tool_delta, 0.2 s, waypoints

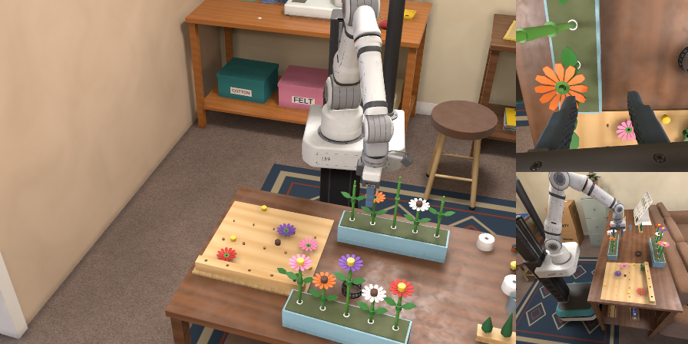R 287 1082 1381, 0 100 1, -27 1 -96, 49. Base. Camera 1279, -2 58 81, 100 3 0

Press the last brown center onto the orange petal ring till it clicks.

R466534515500500488482 B500500500
